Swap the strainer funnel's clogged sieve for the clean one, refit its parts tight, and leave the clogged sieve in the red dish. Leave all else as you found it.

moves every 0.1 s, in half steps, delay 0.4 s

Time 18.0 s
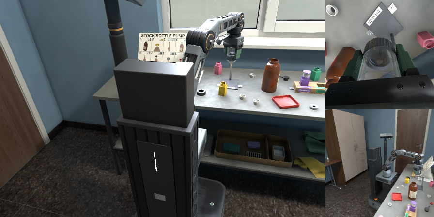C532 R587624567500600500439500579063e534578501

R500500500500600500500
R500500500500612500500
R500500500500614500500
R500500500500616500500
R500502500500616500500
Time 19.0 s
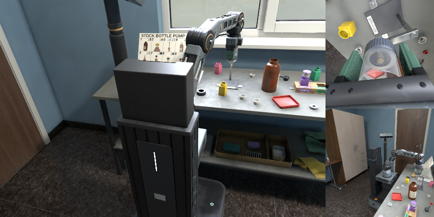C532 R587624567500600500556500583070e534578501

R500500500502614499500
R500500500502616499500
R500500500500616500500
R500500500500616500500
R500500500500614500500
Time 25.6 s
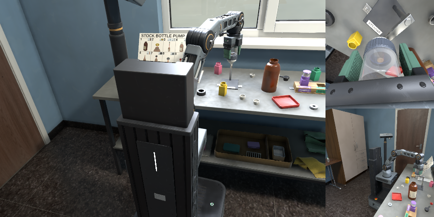C532 R587623567500600500584500554070e534578501

R500500500500616500500
R500500500500616500500
R500500500502614499500
R502502499502614499500
R500500500500614500500
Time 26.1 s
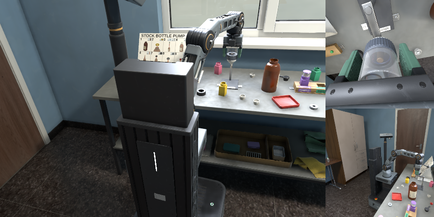C532 R587623567500600500589500454070e534578501

R500500500500614500500
R500500500500616500500
R500500500502614499500
R500502500502606499500
R500500500500566500500
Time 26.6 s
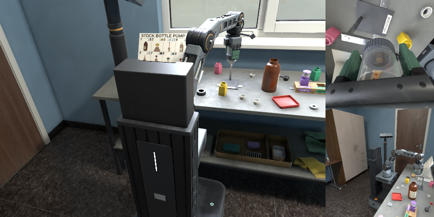C532 R587623567500600500505500400070e534578501

hold
R500500500500504500500
R500500500500500500460
R500500500500500500460
R500500500500498500460
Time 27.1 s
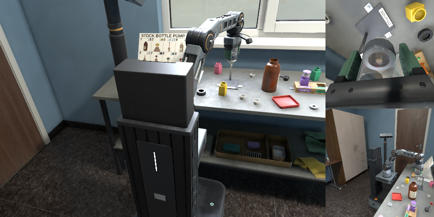C532 R587623567500600500431500428070e534578501

hold
R500500500500500500460
R499500498500500500460
R499500498500494500490
R499500498500456500490
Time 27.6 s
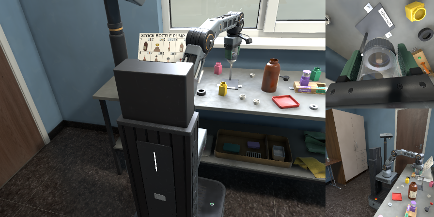C532 R587623567500600500431500428061e534578501

R498498499500414500490
R498498499498390501500
R498498499498384501500
R499498498498384501500
R499498498498384501500
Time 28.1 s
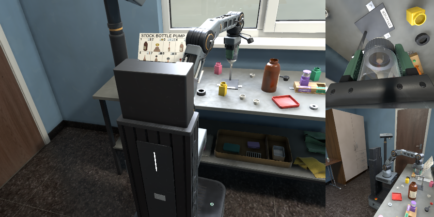C532 R587623567500600500447500415056e534578501

R499496498498382501500
R499496498498384501500
R499496498498386499500
R499496498498384499500
R498496499498386499500
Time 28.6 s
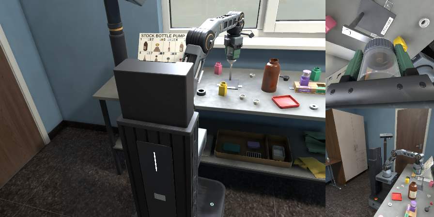C532 R587623567500600501546501411056e534578501

R498494499499384498500
R498494499499384498500
R499494498499384498500
R499494498499384498500
R499494498499382498500
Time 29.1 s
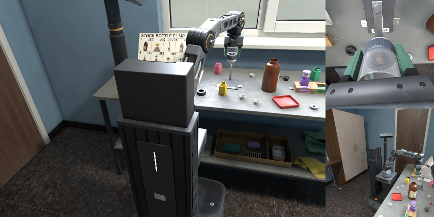C532 R587623567499600500600501494056e534578501

R498492499499384498500
R498492499499384498500
R498492499499384498500
R498492499500384500500
R498492499500386500500
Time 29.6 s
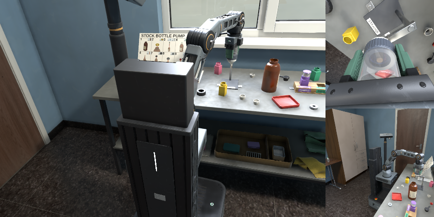C532 R587623567499600500555501583056e534578501

R498490499500394500500
R499492498500434500500
R500500500
R500502500500496500500
hold
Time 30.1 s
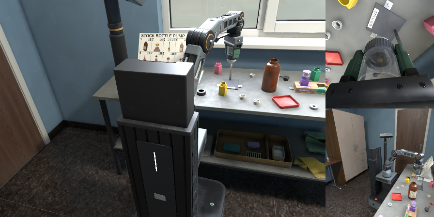C532 R587622567500600500456500590056e534578501

hold
R501488502
R500472500
R498452499500504500500
R493440496500506500500
R470450487500512500500
